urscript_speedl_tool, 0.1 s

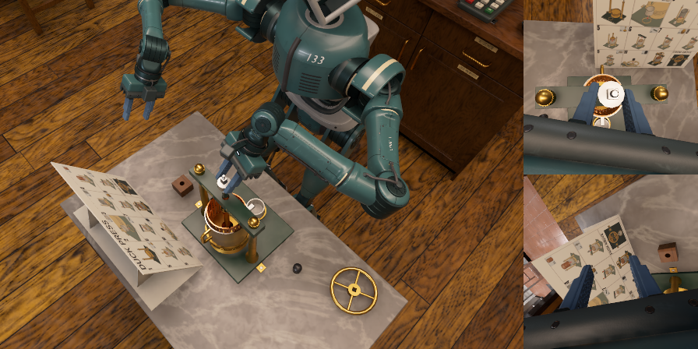R -323 909 722, -36 87 -34, 75 49 45, 50. L -56 846 474, -46 85 -27, -51 0 86, 33. Base. Camera 1178, 3 86 51, 100 -4 0

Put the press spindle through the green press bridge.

speedl(in_tool([0.000, 0.000, 0.000, 0.00, 0.00, 0.00]), a=5) # right
rq_move(138) # right
speedl(in_tool([-0.027, -0.004, 0.054, 0.00, 0.00, 0.00]), a=5) # left
rq_move(191) # left
set_base([0.000, 0.000, 0.00])
